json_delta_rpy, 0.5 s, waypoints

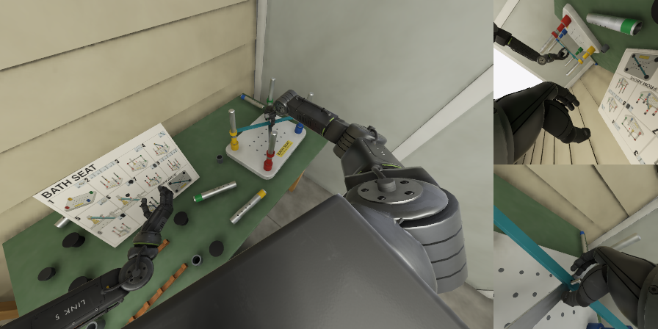R 615 -448 162, 2 -6 -100, 99 -17 3, 38, tips 13 13 104, 20 64 106, 5 64 105, -9 34 54, -18 33 48. L 437 114 236, 99 13 4, -13 99 2, 42, tips 13 -12 104, 18 -67 105, 4 -67 105, -10 -67 102, -23 -68 92. Base. Camera 114 -34 712, 49 -28 -82, -49 -87 0

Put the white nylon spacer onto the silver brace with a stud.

{"right": {"position": {"x": -1.6, "y": -0.6, "z": 43.4}, "rotation": {"roll": 0.0, "pitch": -0.1, "yaw": 0.0}, "thumb": {"thumb_x": -0.3, "thumb_y": 1.1, "thumb_z": 0.2}, "index": {"index_x": -0.1, "index_y": -0.5, "index_z": -0.8}, "middle": {"middle_x": 0.0, "middle_y": 0.4, "middle_z": 0.0}, "ring": {"ring_x": 0.0, "ring_y": 0.3, "ring_z": 0.3}, "little": {"little_x": 0.0, "little_y": 0.0, "little_z": 1.0}}, "left": {"position": {"x": 0.3, "y": -1.2, "z": 0.1}, "rotation": {"roll": 0.1, "pitch": 0.1, "yaw": 0.0}, "grip": 0.53, "thumb": {"thumb_x": 0.1, "thumb_y": -0.1, "thumb_z": 0.0}, "index": {"index_x": -0.1, "index_y": -0.1, "index_z": 0.0}, "middle": {"middle_x": 0.1, "middle_y": -0.3, "middle_z": -0.2}, "ring": {"ring_x": 0.0, "ring_y": -0.1, "ring_z": -0.2}, "little": {"little_x": -0.1, "little_y": -0.1, "little_z": 0.0}}, "base": {"forward": -0.2, "left": 0.2, "turn_left": 0.0}}
